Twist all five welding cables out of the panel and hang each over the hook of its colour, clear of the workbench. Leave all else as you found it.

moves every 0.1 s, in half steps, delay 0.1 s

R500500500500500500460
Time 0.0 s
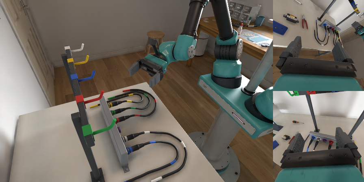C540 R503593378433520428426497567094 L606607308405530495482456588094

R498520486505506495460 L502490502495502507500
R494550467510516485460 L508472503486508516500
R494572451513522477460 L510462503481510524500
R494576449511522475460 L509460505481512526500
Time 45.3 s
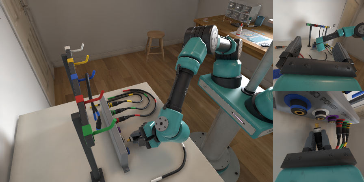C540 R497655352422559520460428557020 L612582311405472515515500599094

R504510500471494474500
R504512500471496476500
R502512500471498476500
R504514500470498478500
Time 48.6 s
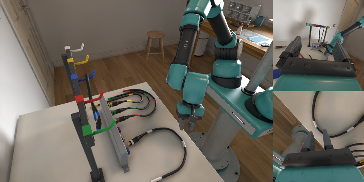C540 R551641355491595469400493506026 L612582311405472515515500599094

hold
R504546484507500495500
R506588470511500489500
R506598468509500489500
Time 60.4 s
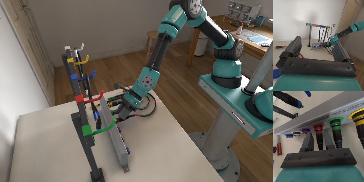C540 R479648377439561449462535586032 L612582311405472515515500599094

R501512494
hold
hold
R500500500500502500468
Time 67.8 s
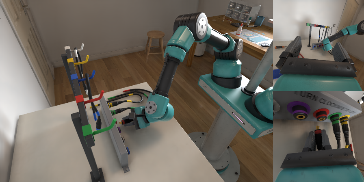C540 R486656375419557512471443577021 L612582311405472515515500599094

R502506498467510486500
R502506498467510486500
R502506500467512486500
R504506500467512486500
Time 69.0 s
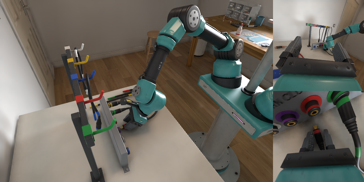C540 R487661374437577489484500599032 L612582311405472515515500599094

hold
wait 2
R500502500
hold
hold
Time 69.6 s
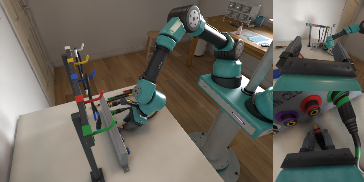C540 R487662374437577489483500599032 L612582311405472515515500599094

hold
R511456505498502500500
R523418513498506498500
R531426526495516493500
R534460536491526489494
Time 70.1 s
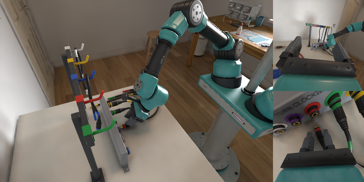C540 R490653376437577490485501599032 L613582311405472515515500599094

R535480541490532487500
R535490541490534487500
R533496540490534487500
R534496538490532487500
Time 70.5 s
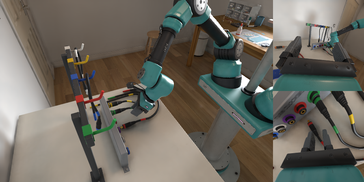C540 R498646385443582498511510599026 L612582311405472515515500599094

R533496540492534487500
R532494538494534487500
R532496538494534487500
R534496538494534487500
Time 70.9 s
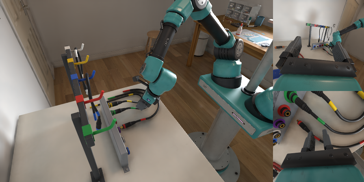C540 R504646392451587505533513593026 L612582311405472515515500599094

R534496538494534487500
R534494538493534489500
R532494536495534489500
R534494536495534487500
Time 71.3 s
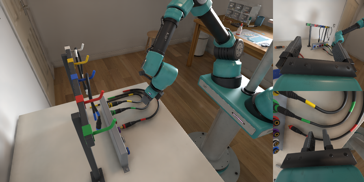C540 R512645401461591512557514581026 L612582311405472515515500599094

R534494538495534487500
R534496538497534490500
R532496536497536490500
R532496536499536490500
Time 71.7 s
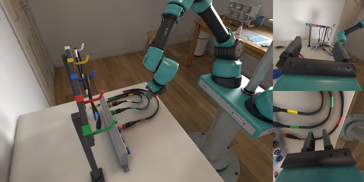C540 R519643409472595517577511563026 L612582311405472515515500599094

R532494536499534490500
R534494534499534490500
R534494536499536488500
R530494532501534490500
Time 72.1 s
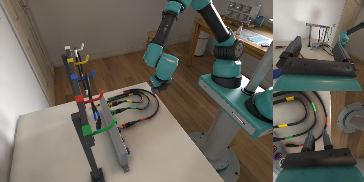C540 R527642418487597522593504537026 L612582311405472515515500599094

R518496520501520494500
hold
hold
hold
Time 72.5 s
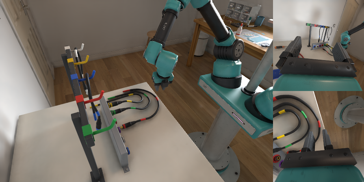C540 R531642421493597523597501525026 L612582311405472515515500599094

R499546510500504500500
R498588520500506500500
R498598520500506498500
R500576514
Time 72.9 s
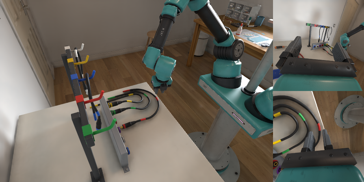C540 R530651423494597524597500523026 L612582311405472515515500599094

R499558508
R500536504
R500516502
hold
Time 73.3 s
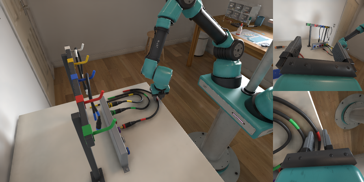C540 R530665426495597524598500521026 L612582311405472515515500599094

hold
R500500500500500500474
hold
hold
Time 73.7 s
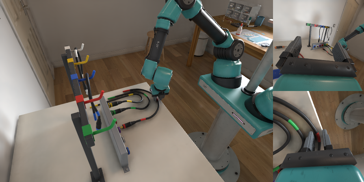C540 R530665426495597524598500521020 L612582311405472515515500599094

hold
hold
hold
hold
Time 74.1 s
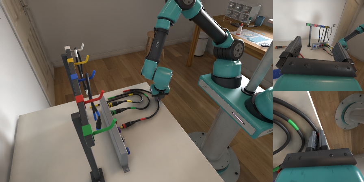C540 R530665426495597524598500521009 L612582311405472515515500599094

hold
R497478496500500502500
R489458491499498506500
R480456481499498508500
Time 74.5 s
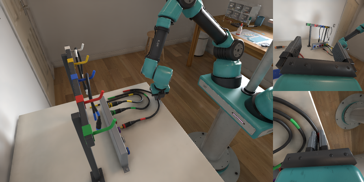C540 R529661425494597524598501521009 L612582311405472515515500599094

R471460472497498510500
R466452466496496514500
R464442465496496514500
R453432456496496518500
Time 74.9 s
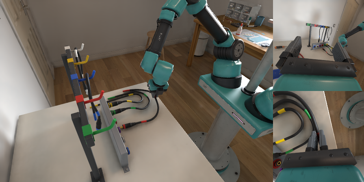C540 R523651419485597521597510524009 L612582311405472515515500599094

R442430445493494521500
R435430438493494523500
R435434438493496523500
R435432436493498523500
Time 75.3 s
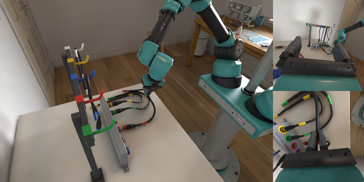C540 R511636407470594516593525526009 L612582311405472515515500599094

R435432436493498523500
R437430438493498523500
R441424442493498523500
R448418449491498523500
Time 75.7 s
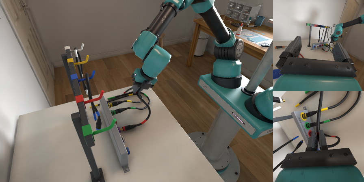C540 R497621394454588511587542526009 L612582311405472515515500599094

R453414454491500523500
R460410461493500523500
R468406464493500521500
R479406461493498521500
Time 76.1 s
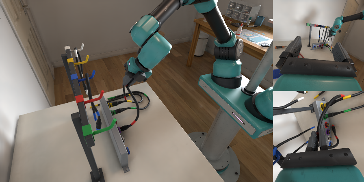C540 R487602384440580507579557524009 L612582311405472515515500599094

R487406454494496519500
R496412451494496519500
R504418448494496517500
R511422439494494517500
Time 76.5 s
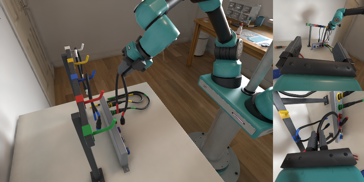C540 R485582374429571501569569522009 L612582311405472515515500599094

R512424433496494518500
R512434421496494518500
R506446414496494516500
R489462424497494512500
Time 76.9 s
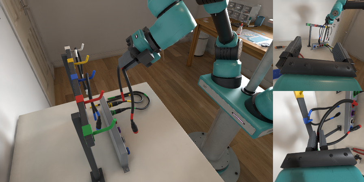C540 R488567359421562496559577523009 L612582311405472515515500599094

R473470440497494510500
R464478451495496509500
R463482459495496509500
R458500467497498508500
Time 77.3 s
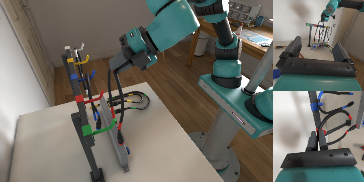C540 R481560345417555491553582523009 L612582311405472515515500599094

R453516476497498508500
R449534490
R451538502498500504500
R459540505
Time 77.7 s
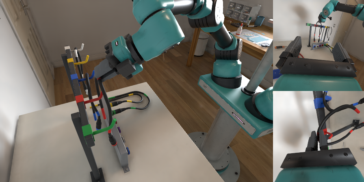C540 R471565342416553490550584522009 L612582311405472515515500599094

R471534505
R483536504500500502500
R494540501
R500538500
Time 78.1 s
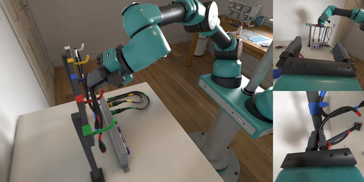C540 R466574343415551490548585521009 L612582311405472515515500599094

R500532500500500500530
R500518500
hold
hold
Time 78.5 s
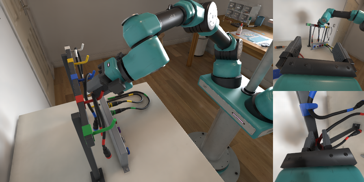C540 R466578343415551490548585521028 L612582311405472515515500599094

R502500500
hold
R500500500
hold
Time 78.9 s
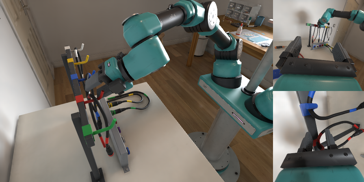C540 R466578343415551490548585521039 L612582311405472515515500599094

hold
hold
R529508514500500498500
R559518527
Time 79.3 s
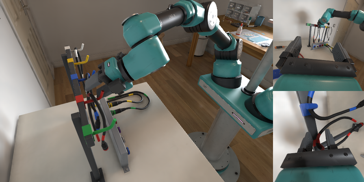C540 R466579343415551490549585521039 L612582311405472515515500599094

R573518533502500500500
R564526534506498501493
R544534540513490506500
R521544543519482510500
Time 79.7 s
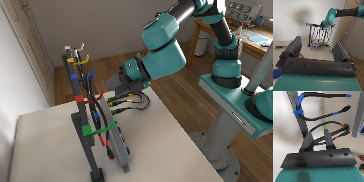C540 R480584350415551490547584525032 L612582311405472515515500599094

R505548541523478511500
R497546538525478511500
R493548537525476511500
R493544537523476511500
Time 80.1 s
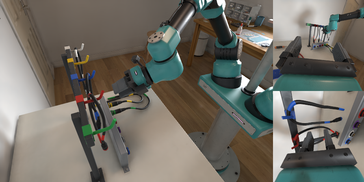C540 R482594359412545484534582546032 L612582311405472515515500599094

R493548539525474509500
R493550537525474507500
R493550539523472507500
R495548538521472507500
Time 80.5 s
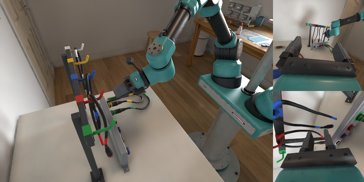C540 R480605367414543474517573566032 L612582311405472515515500599094

R493550541522472505500
R495552540522472505500
R495552542522472503500
R495554540522472501500
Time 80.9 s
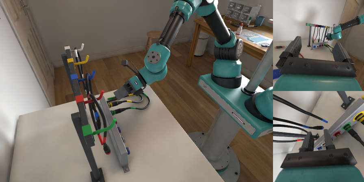C540 R479616376419545463499562579032 L612582311405472515515500599094

R493554541522472501500
R495554540522472501500
R495554542520470500500
R497556544522470499500
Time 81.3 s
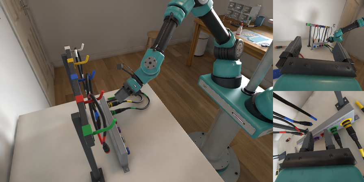C540 R478628385427552455480548586032 L612582311405472515515500599094

R497556544522472499500
R497552540520474498500
R497534526512484497500
hold
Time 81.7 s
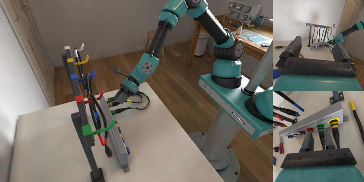C540 R477639394438560449463535586032 L612582311405472515515500599094

hold
hold
hold
hold
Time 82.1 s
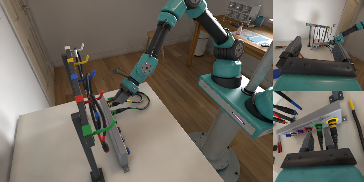C540 R477640394439560449463534586032 L612582311405472515515500599094

hold
hold
hold
hold
